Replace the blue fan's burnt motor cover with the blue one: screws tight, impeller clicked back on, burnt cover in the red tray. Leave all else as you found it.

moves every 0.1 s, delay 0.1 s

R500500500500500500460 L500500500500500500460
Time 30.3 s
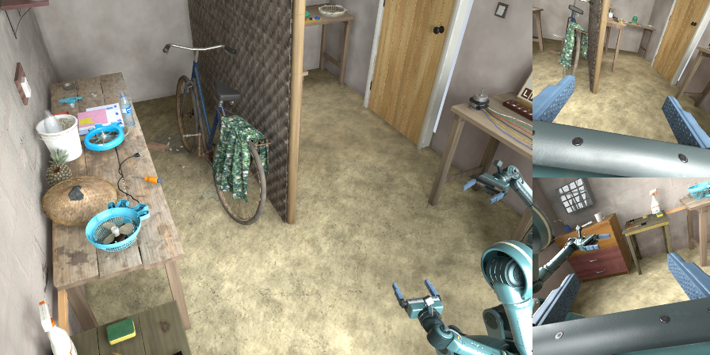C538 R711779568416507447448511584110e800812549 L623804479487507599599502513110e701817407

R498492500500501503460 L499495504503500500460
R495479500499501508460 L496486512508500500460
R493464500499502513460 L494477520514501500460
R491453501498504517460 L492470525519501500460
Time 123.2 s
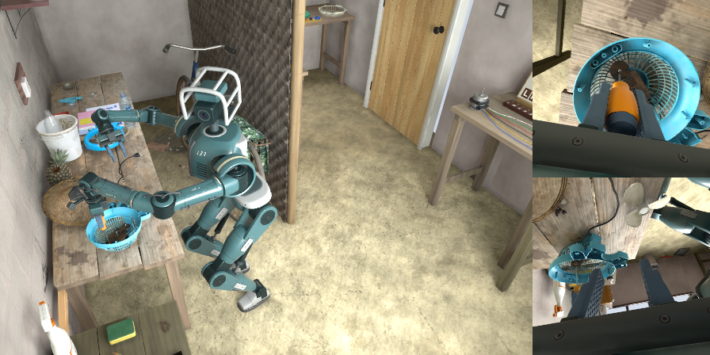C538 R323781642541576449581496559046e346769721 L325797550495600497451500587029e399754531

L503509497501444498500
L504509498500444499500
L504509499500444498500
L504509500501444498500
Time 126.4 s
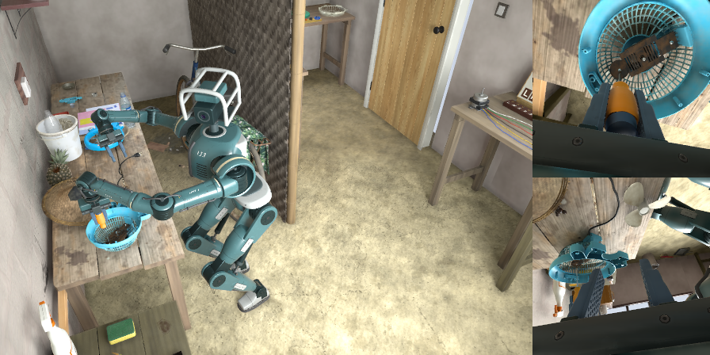C538 R323781641541576449581496559046e346769721 L325795552498600505596500528029e398757533

L503499500500554501500
L503500499500554500500
L503500499499554500500e498494503
L503500498499554501500
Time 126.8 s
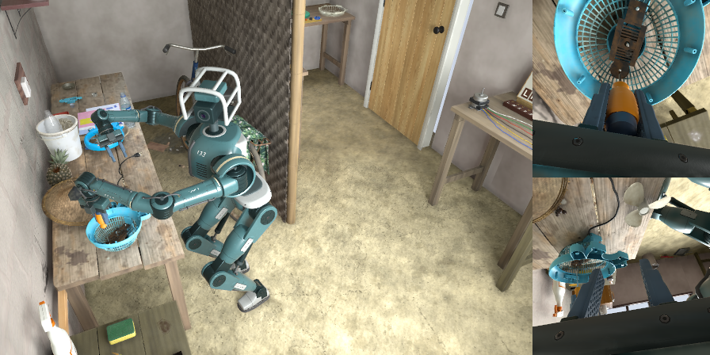C538 R323781641541576449581496559046e346768721 L327795552502600505592500460029e397757533

L502500497500554501500
L502500497500554500500
L501500497500554500500
L500500497500554501500e500496500
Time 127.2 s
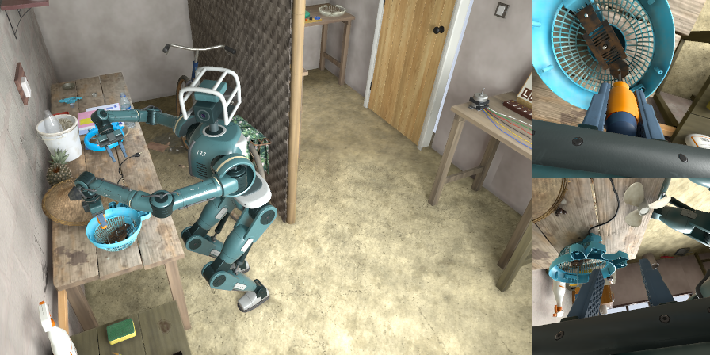C538 R323781641541576449581496559046e347768721 L328795551505600502535500406029e397755534

L500500497500554501500
L499499497500554501500
L499499497500554500500
L498500497500554500500e502496499
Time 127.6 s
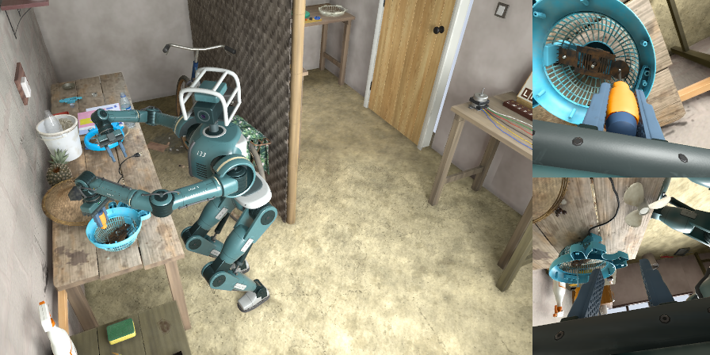C538 R323781641541576449581496559046e346769721 L328795550504600498458500409029e397754534

L497500498500554501500
L497500499500554501500
L497500499500554501500
L497500499500554501500
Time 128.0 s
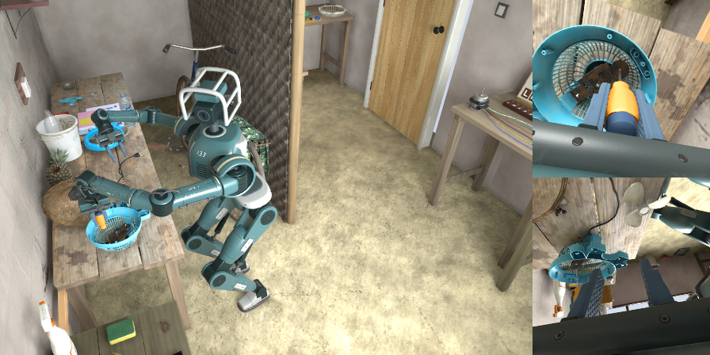C538 R323781641541576449581496559046e346769721 L327795549502600495406500467029e398753533

L497500500500554501500e501496497
L497500501500554501500
L497499502500554501500
L497500502500554501500
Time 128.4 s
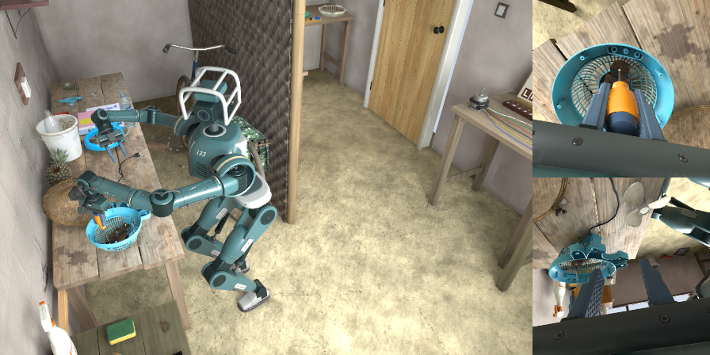C538 R323781641541576449581496559046e347768721 L325795549498600496411500545029e398753532

L498500503499554501500
L499500503499554501500
L499500503500550500500e501499500
L499500502500532500500
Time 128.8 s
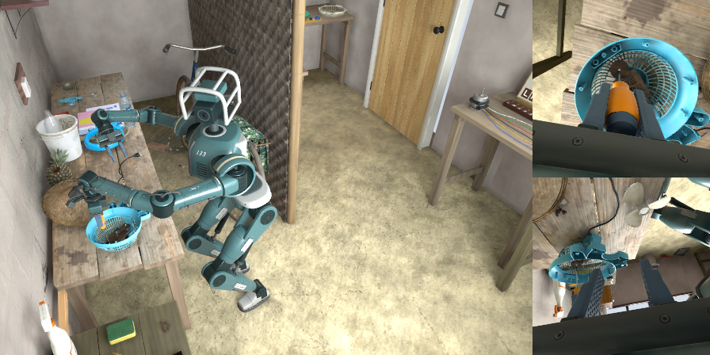C538 R323781641541576449581496559046e347768721 L324795550495600499479500598029e399753531

L500499501500512500500
L500499500
hold
L500501500
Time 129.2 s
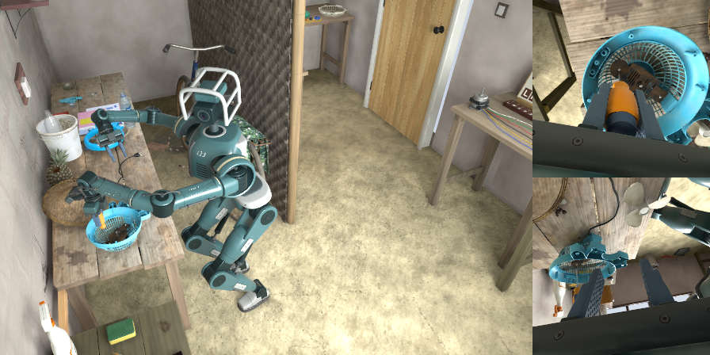C538 R323781641541576449581496559046e346769721 L324795550495600500498500600029e399753531

L500503500
L500504500
L500505500
L500506500
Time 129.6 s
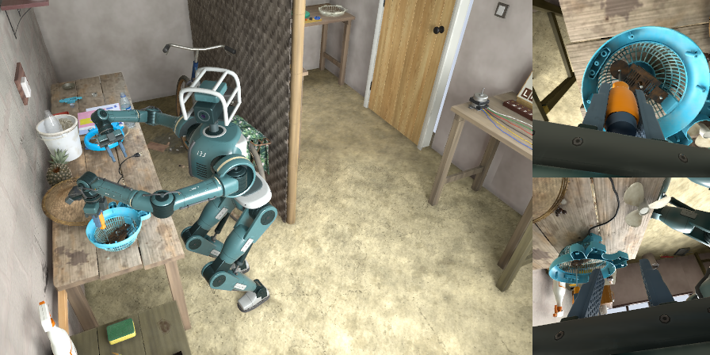C538 R323781641541576449581496559046e346769721 L324796550495600500498500600029e399754531

L501506500
L501509500500497500500
L501509498500478499500
L501509497501458499500
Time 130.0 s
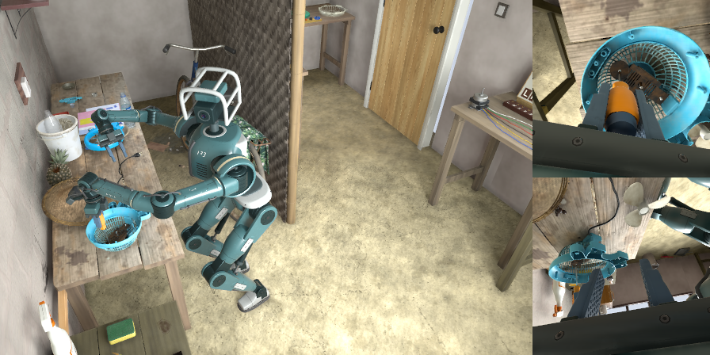C538 R323781641541576449581496559046e346769721 L324797551494600500497500600029e399754531

L501509496501447499500e499501500
L502509496500445499500
L503509497500444498500
L503509498500444498500
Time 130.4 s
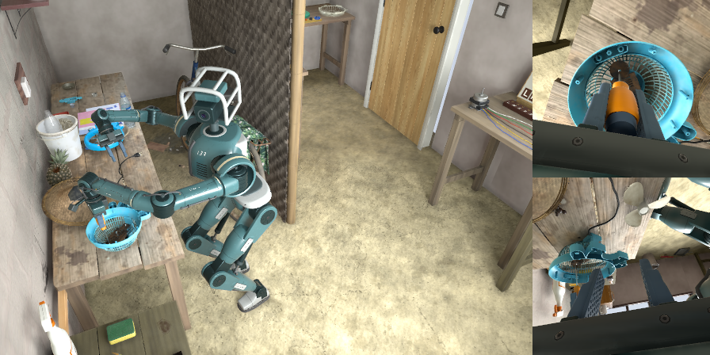C538 R323781642541576449581496559046e347768721 L325797549495600497434499576029e399754531

L503509498500444498500
L504509499500444498500e500504502
L504509499500444499500e499504501
L504509500500445499500e498503501
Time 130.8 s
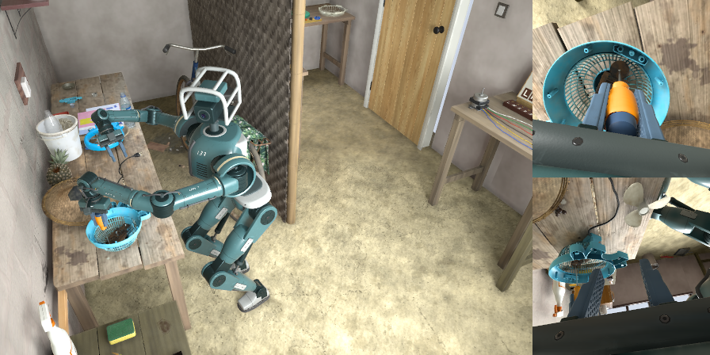C538 R323781642541576449581496559046e346769721 L326797549499600495400499505029e398754532

L503509501501444498500
L503509501501444498500
L503509502500444498500
L502509502500444498500
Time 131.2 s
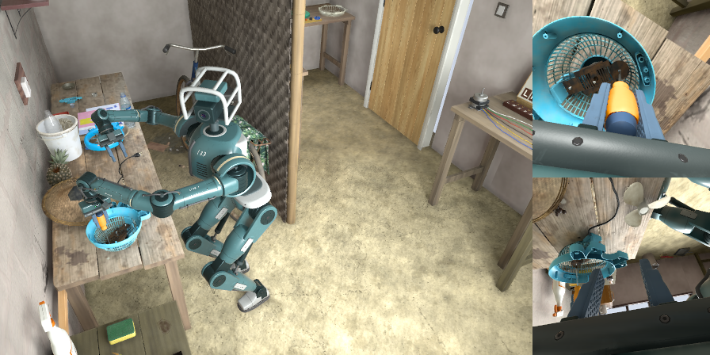C538 R323781641541576449581496559046e347768721 L327797549502600496427499432029e398755533

Re500501500 L502509503501444498500e500505500
L501509503501444499500
L500509503500444499500
L500509503501444498500
